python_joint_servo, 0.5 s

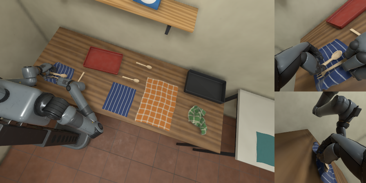R joints -15 42 -36 137 73 -42 -70, 306 16 37, 24 53 -81, -8 84 53, 0, tips 17 41 122, 24 54 123, 6 52 123, -14 43 56. L joints 5 48 -59 144 -8 -89 72, 363 98 69, 0 -2 -100, -100 0 0, 19, tips 17 -29 123, 25 -65 124, 6 -64 125, -13 -40 66. Torso joints 707. Base. Camera -1 -585 1146, 35 -2 -94, 24 -96 11
right.servo_j([-0.269, 0.735, -0.632, 2.396, 1.279, -0.729, -1.215])
right.gripper.move(0.000)
right.move_thumb(0.017, 0.041, 0.122)
right.move_index(0.024, 0.054, 0.123)
right.move_middle(0.006, 0.052, 0.123)
right.move_ring(-0.014, 0.043, 0.056)
left.servo_j([0.085, 0.845, -1.036, 2.521, -0.137, -1.554, 1.261])
left.gripper.move(0.019)
left.move_thumb(0.017, -0.029, 0.123)
left.move_index(0.025, -0.065, 0.124)
left.move_middle(0.006, -0.064, 0.125)
left.move_ring(-0.013, -0.040, 0.066)
torso.move(0.707)
base.move(0.000, 0.000, 0.000)

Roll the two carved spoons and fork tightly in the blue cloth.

right.servo_j([-0.267, 0.733, -0.635, 2.395, 1.274, -0.730, -1.211])
right.move_thumb(0.018, 0.049, 0.118)
right.move_index(0.024, 0.049, 0.121)
right.move_middle(0.006, 0.049, 0.121)
right.move_ring(-0.013, 0.043, 0.056)
left.servo_j([-0.326, 0.450, -0.758, 2.521, -0.314, -1.476, 0.696])
left.move_index(0.025, -0.065, 0.125)
